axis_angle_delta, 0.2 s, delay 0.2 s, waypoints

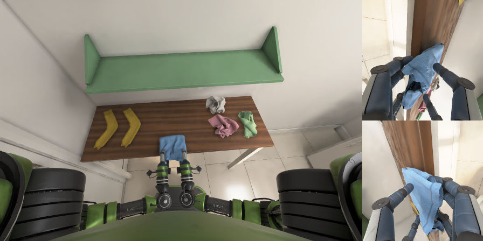R 347 -8 821, 85 13 -52, -52 2 -85, 38, tips 0 -27 146, 12 28 147, -12 28 147. L 338 97 821, 85 1 -52, 52 11 85, 40, tips 0 30 146, 12 -27 147, -12 -28 147. Base. Camera 99 0 1611, 52 0 -85, 0 -100 0

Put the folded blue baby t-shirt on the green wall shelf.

right position: -0.4 -0.1 -0.6; rotation: 0.11 -0.99 -0.04 0.3; gripper: 2.3; thumb: 0.0 0.8 0.0; index: 0.0 -0.8 0.0; middle: 0.0 -0.8 0.0
left position: -0.4 0.0 -0.6; rotation: 0.02 -1.00 -0.01 0.2; gripper: 2.5; thumb: 0.0 -0.9 0.0; index: 0.0 0.8 0.0; middle: 0.0 0.8 0.0
